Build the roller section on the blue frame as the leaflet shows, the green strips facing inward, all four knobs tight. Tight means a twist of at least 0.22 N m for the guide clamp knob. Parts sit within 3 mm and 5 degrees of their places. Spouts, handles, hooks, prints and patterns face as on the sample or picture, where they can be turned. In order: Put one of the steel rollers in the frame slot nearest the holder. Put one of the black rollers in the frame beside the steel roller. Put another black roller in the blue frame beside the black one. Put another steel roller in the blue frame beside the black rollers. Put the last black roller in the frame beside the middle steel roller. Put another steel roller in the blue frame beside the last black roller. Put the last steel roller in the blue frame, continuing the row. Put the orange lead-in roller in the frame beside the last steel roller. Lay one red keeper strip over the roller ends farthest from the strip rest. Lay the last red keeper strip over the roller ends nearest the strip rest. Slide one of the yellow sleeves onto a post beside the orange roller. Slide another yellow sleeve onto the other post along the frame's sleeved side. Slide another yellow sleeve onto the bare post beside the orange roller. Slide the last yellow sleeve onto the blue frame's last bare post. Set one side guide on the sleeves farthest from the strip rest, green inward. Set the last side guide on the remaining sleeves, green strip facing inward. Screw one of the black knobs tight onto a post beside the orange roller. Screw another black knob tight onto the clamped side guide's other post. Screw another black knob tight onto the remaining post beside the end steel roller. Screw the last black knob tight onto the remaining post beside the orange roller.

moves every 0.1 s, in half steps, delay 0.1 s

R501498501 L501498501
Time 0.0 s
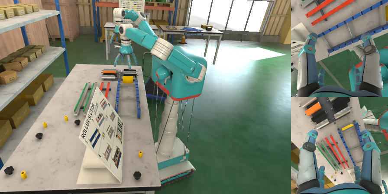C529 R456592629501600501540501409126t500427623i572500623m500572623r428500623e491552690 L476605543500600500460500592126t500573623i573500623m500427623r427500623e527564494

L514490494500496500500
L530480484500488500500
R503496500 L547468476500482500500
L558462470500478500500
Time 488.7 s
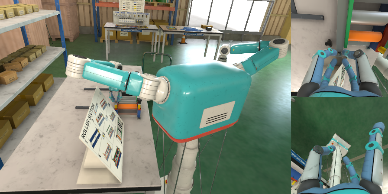C529 R640630563500600500534500406032t500477623i592500612m500523623r406500611e700561525 L463652508501600500568499573022t500518623i518500623m500483623r482500623e433576446

L499498499500600500500
L500500500500562500500
L500498500500524500500
hold
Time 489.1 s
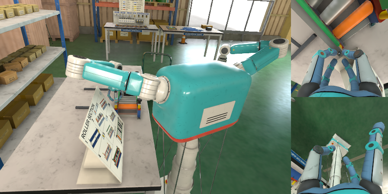C529 R640630563500600500534500406032t500477623i592500612m500523623r406500611e699561525 L463652508501600500598499519022t500518623i518500623m500483623r482500623e433576446

hold
L499476499501496499500
L494460497501494496500t500504499i504500500m500495500r496500500e503478486
L484468496500486492500t500512499i513500500m500487500r487500500
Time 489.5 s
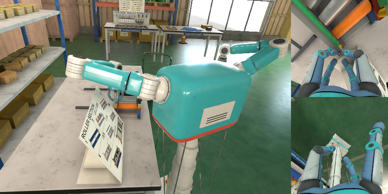C529 R640630563500600500534500406032t500477623i592500612m500523623r406500611e699561525 L463650508501600500599499515022t500518623i518500623m500483623r482500623e433575445

L476486496499478487500t500512500
L469496497499472484500
L467500496499472484500
L469500495499472484500
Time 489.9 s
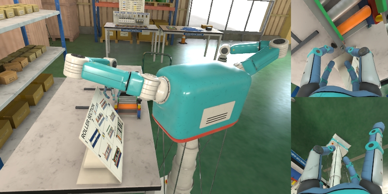C529 R640630563500600500534500406032t500477623i592500612m500523623r406500611e700561525 L459646507509600501595491529044t500529623i529500623m500471623r471500623e433573441

L469500495497472483500
L467500496496472484500
L467502496496472484500
L472508494494474483500
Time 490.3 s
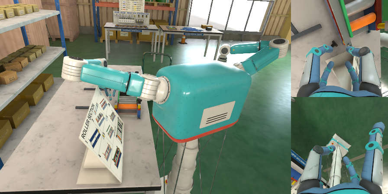C529 R640630563500600500534500406032t500477623i592500612m500523623r406500611e700561525 L452647506521598502585481548047t500531623i530500623m500470623r469500623e432575437

L476514496494476483500
L482524496494480483500
L487532496496484484500
L493540496497486486500
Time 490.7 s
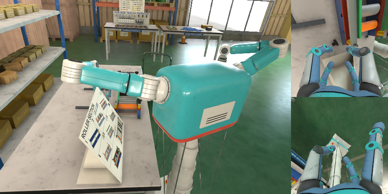C529 R640630563500600500534500406032t500477623i592500612m500523623r406500611e700561525 L447650506533594503573473563047t500531623i531500623m500470623r469500623e432577436

L494544497497488486500
L496548496496488484500
L496550496496488484500
L496544496496490487500e499528516
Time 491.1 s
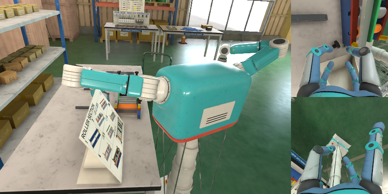C529 R640630563500600500534500406032t500477623i592500612m500523623r406500611e700561525 L445660505543590503562468571047t500531623i531500623m500470623r469500623e431583437

L497534497497492489500e500522514
L500520497e500512508
L500506497
hold
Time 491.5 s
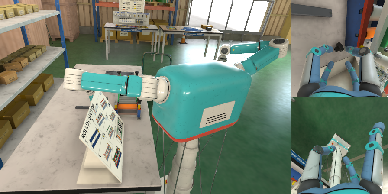C529 R640630563500600500534500406032t500477623i592500612m500523623r406500611e699561525 L445668504550587504555464575047t500531623i531500623m500470623r469500623e431588439

hold
L507504499500494500500t500499500i499500500r501500500
L511514497499488499500t500495499i494500499m500506499r506500499
L513518496499486499500t500499500i499500500m500500501r501500500
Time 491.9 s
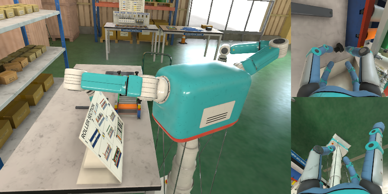C529 R640630563500600500534500406032t500477623i592500612m500523623r406500611e699561525 L446669505550587506553464577047t500530623i530500623m500470623r470500623e431588439

L514518497501486499500t500496499i495500499m500505499r505500499
L517520497501484499500t500501501i502500501m500499501r498500501
L517520497501486499500t500501500m500499500
L516522499500490500500
